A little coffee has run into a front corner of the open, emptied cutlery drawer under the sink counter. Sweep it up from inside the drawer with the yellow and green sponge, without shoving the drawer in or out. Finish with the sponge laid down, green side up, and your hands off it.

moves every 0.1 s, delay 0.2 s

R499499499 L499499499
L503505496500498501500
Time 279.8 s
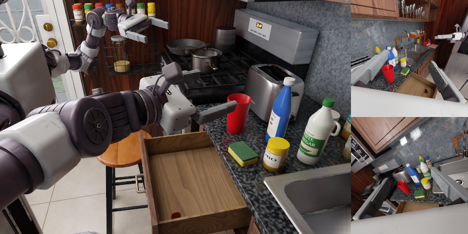C532 R520553365580507560557525422104e447539259 L481548467577507436437525426104e390591521

L510513490499495504500
L518524483499491507500
L525532477499487509500
L529538474499485510500
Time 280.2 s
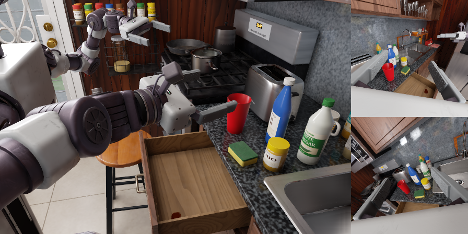C532 R520553365580507560557525422104e447539259 L484551465579509440439522424104e391592521

L530540473498484510500
L530540473498484510500
L529540473499485511500e553497485
L529540473499485511500e553486485
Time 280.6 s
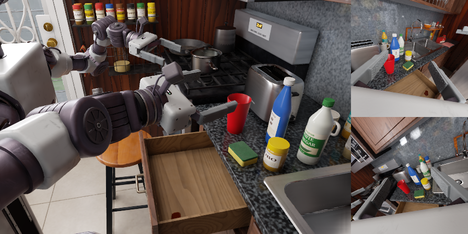C532 R520553365580507560557525422104e447539259 L496566455588519456454513412104e401592519

L529540474499484511500e554476484
R498499500 L528541474498484511500e556469478
L527540474499484511500e561463472
L527540473499484511500e563459463
